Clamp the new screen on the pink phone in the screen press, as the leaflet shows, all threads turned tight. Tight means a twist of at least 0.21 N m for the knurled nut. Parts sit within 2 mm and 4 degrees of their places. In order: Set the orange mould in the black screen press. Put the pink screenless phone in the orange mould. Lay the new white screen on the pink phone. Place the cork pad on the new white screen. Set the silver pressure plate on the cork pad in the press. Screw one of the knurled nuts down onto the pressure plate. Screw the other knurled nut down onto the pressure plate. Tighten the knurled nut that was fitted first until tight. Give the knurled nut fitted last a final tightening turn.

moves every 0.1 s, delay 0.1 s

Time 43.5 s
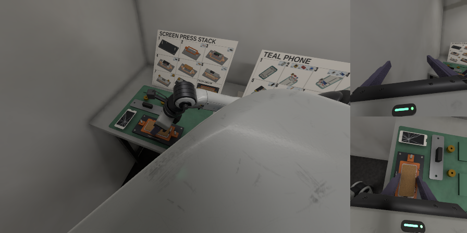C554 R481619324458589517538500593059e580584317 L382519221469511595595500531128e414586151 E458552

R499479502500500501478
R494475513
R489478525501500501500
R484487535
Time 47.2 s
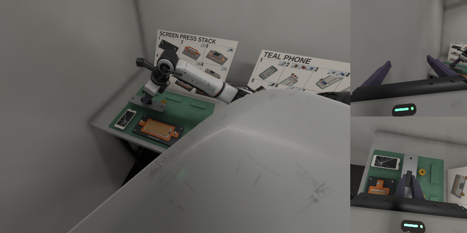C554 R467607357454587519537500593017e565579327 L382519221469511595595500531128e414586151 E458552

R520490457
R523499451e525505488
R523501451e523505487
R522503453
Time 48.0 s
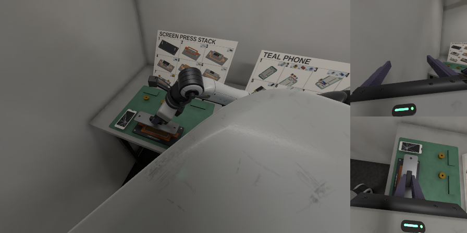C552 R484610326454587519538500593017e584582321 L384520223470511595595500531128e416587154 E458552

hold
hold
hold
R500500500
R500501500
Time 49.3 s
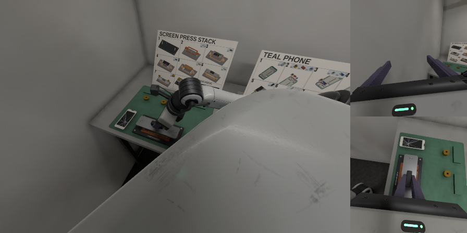C554 R482614323454587519537500593017e583582316 L382519221469511595595500531128e414586151 E458552

R500505500500499500500
R500503500
hold
hold
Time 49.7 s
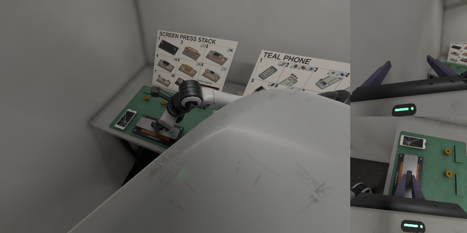C554 R482616323454587518537500593017e584582316 L382520221469511595595500531128e414586151 E458552

hold
R500501500500500500512
hold
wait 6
R500489502
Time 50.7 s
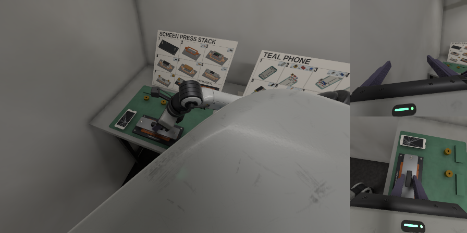C554 R482616323454587518537500593029e584582316 L382520221469511595595500531128e414586151 E458552

R500480507500498499521
R502484519504488492500
R504494532508478485500
R506501543510473481500
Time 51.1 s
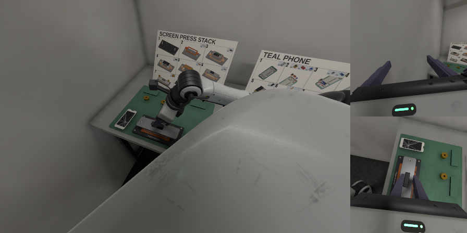C552 R484611329458590514523496597035e581578325 L384520223469511595595500531128e416587154 E458552

R508505550511471481500
R513507565513471481500
R501503504500500500500 B500500500
R501502504501498500500
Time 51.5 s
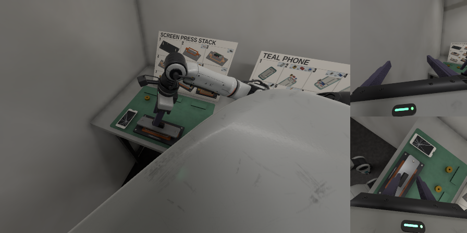C552 R478612333467594502495496600054e569578332 L379522224469511594595500531128e412588155 E458552

R501502507504499499506
hold
R502502508504500499500
R502502507
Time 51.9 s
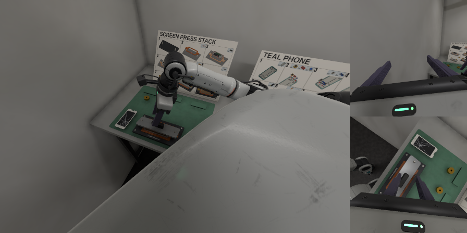C552 R476611331467594501493497600052e567577330 L377521223469511595595500531128e409587154 E458552

R502501506
hold
R501501502
R500501500
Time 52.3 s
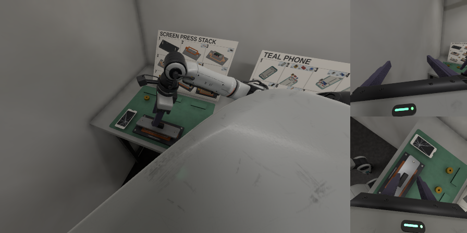C552 R477612332467594502493495600058e568577330 L378521223469511594595500531128e411588154 E458552

R500502499
R499502497
R499500497
R499499497501501500492
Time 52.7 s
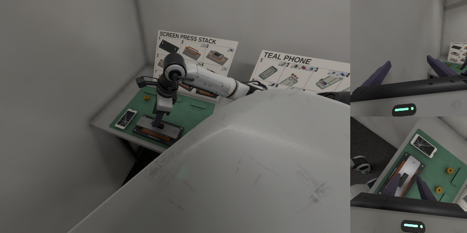C554 R480611328467594503493495600058e572576327 L382519221469511595595500531128e414586151 E458552

R500499496500506502500
R502499496499511504500
R503498497499514505500
R503499497499514504500
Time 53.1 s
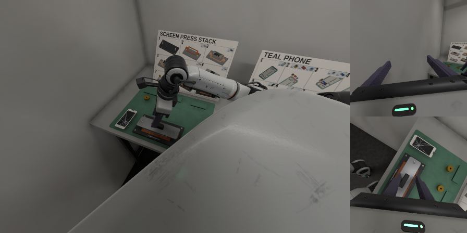C554 R481610327464593507505495600050e574577325 L382519221469511595595500531128e414586151 E458552

R503499497500514504500
R503498497500514505500
R503499498499514505500
R503499498499514504500
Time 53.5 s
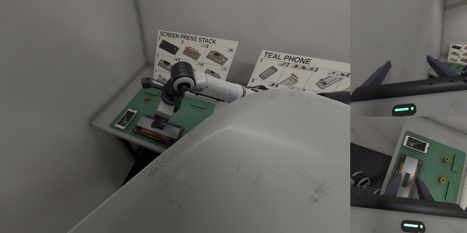C554 R482609326460591514524496597050e577578323 L382519221469511595595500531128e414586151 E458552

R502499499500509502500
hold
R500501499500500500500
hold
